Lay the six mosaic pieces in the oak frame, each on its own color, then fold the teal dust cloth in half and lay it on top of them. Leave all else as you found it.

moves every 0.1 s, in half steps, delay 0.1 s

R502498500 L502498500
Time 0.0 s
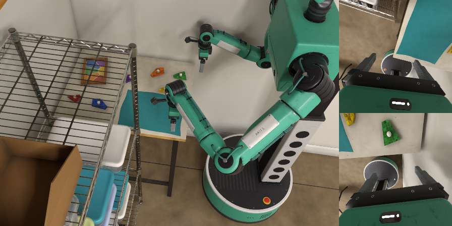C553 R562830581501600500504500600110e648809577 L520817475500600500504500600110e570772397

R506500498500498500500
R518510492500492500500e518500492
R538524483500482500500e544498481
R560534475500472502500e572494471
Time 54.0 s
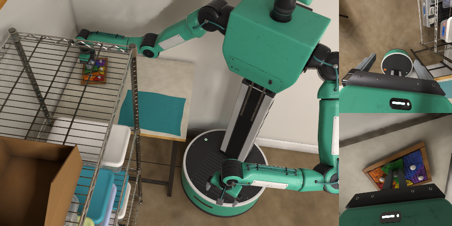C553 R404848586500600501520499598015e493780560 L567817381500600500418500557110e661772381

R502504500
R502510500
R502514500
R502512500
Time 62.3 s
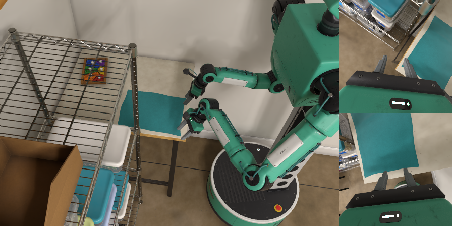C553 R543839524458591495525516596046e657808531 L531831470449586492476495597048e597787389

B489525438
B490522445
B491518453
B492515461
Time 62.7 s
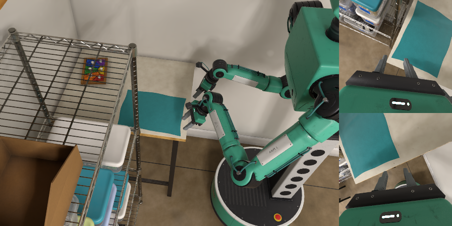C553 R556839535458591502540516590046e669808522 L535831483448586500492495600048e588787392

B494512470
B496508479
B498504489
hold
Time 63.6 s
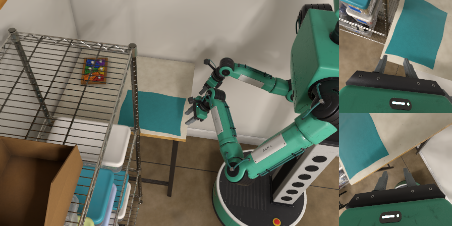C553 R562839538458591505546516587046e674808518 L538831488448586504499495600048e584787394

R502498500
Re494512500 L502496500e496508500
R502496500e492522500 Le492516500
Re488528500 Le492522500
Re488530500 Le490522502
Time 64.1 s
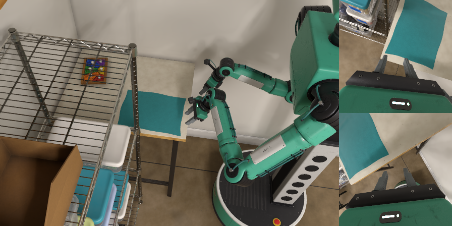C553 R562839538458591505546516587046e673812518 L538831488448586504499495600048e583790394

Re486534500 Le490526502
Re484540498 L500498500e488530502
Re482542498 Le486532504
Re480544500 Le486532504
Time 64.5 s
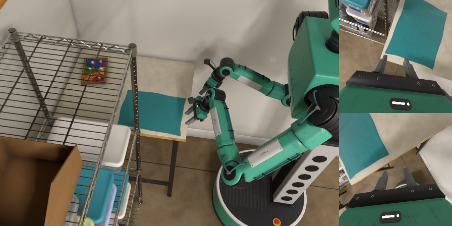C553 R562838538458591505546516587046e671819518 L538831488448586504499495600048e581796394

Re478544500 Le486532504
Re476544500 Le486532506
Re476544500 Le486532506
Re476544502 Le486532506
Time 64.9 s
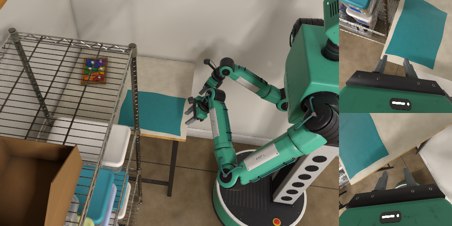C553 R562838538458591505546516587046e667829518 L538831488448586504499495600048e578803395

R502500500e474544502 Le486532508
Re474540500 Le486530508
Re476536500 Le488526508
Re478530500 Le490520506
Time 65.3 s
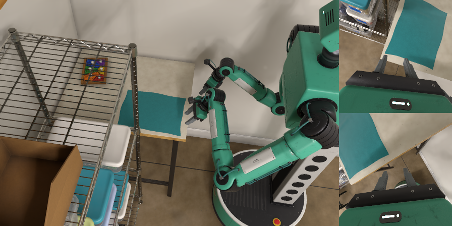C553 R562839538458591505546516587046e663835518 L538831488449586504499495600048e576808396

Re482524500 L502500500e492516506
Le494512504
R502500500
hold
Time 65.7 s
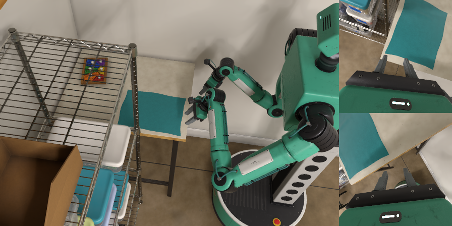C553 R562838538458591505546516587046e660840518 L538831488449586504499495600048e575811397

hold
L502500500
hold
hold
R490500500496506498500 L492502500504492496500
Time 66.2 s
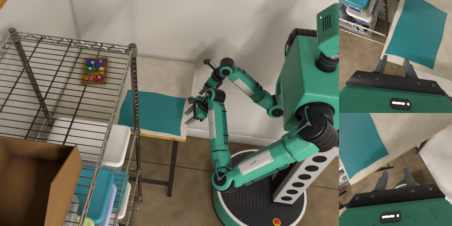C553 R562839538458591505546516587046e660841518 L538831488449586504499495600048e575812397

R472502500490514496500e454500493 L480506502508484492500
R442504503482526490500e420498509 L458514503516470486500
R418508505474536486500e392490526 L440518503522454480500
R398508508470546480500e374478532 L424522505526442474500
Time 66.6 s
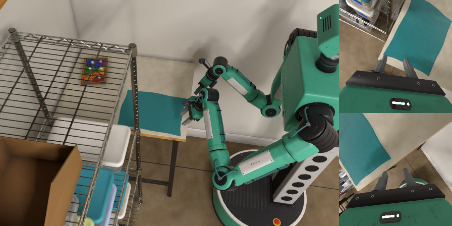C553 R554840539463593502558521579046e651840518 L531833488455589503483488598048e575813399

R388508506468554478500e366466526 L418524505524434470500
R384506506470556476500e366454528 L416524505522430470500
R386508506472558474500e370442518 L416524505518430472500
R384506508474558474500e368428504 L414524503516428472500
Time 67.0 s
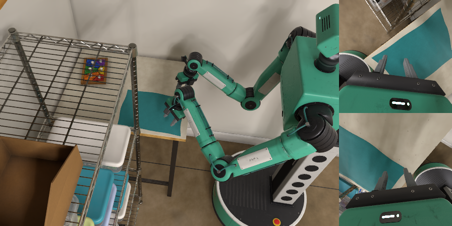C553 R530842540478597492586523546046e625834524 L514838490475597501437482575048e575814411

R384506506476558474500 L414522503512428472500
R392508506480554474500 L420522503506432474500
R408512505486546476500 L432520505502442480500
R440514503492530484500 L456520503502460488500
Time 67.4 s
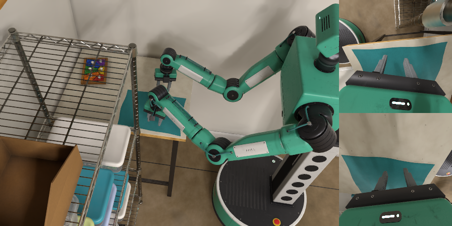C553 R507844542493598482600508505046e599818525 L497844491495600500406496535048e570806427

R470516500496516492500 L480520500500478494500
R492512498 L494512496
R498504498500502502500 L498500500500498502500
hold
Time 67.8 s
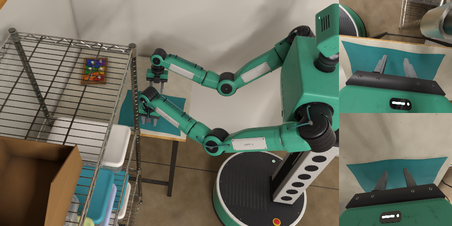C553 R500847542497598480600502494046e590809527 L492847491500600500402500521048e567799434

R502498500 L502498498
R502498500500500500500 L502498498500500500500
R502500498 L502500498
R502510498 L502506500
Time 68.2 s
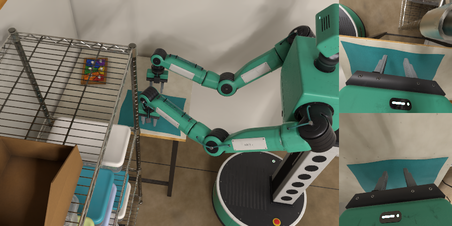C553 R500847542497598480600502493046e590809527 L492848491500600500402500521048e567799434

R502522500 L504516500
R502536500 L504528502
R502544500 L502536502
R502540500 L502532502
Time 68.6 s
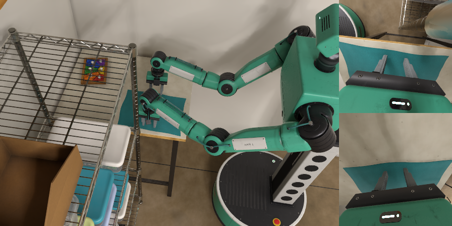C553 R500853542497598480600502493046e591810527 L492852492500600500402500521048e567800435

R502526500 L502522500
R504518500 L502514498500500500497
L502514498500500500496
hold
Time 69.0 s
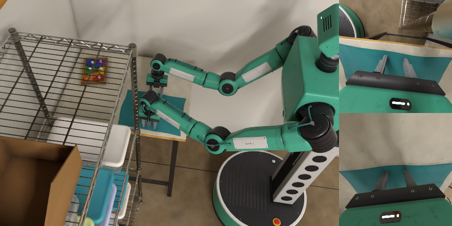C553 R500856542497598480600502494046e591810528 L492855492500600500402500521045e567799436

hold
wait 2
R502512500 L500512500
R502510500500500502494 L500510500500500500494
hold
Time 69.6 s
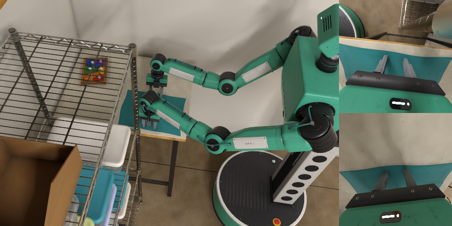C553 R500856542498598480600501493041e590810528 L492855492500600500402500521044e567799437

R500510500500500502490 L500512500502500500490
L502510500502500500490
R498508500500500504490 L502510498500500500490
R498510500500500504490
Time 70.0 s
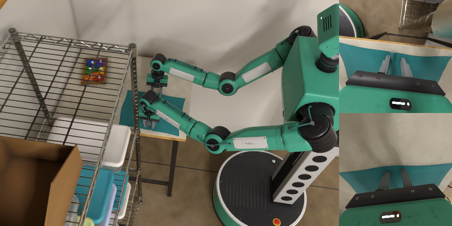C553 R501856542498598480600501493024e591810528 L492855492500600500402500521027e567799437

R498510500500500502492 L502512498500500500490
hold
R498508500500500502491 L500510498500500500491
R498510500
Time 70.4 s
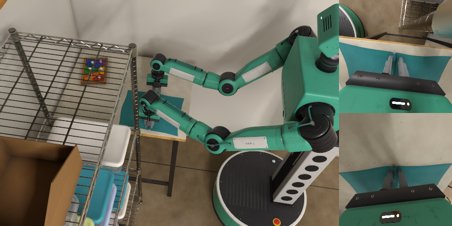C553 R501856542498598480600501493011e591810528 L492855492500600500402500521010e567799437

R498510500500500502495 L502512498500500500495
R498510500500500502495 L502510498502500500495
R498508500
L500508498500500500500
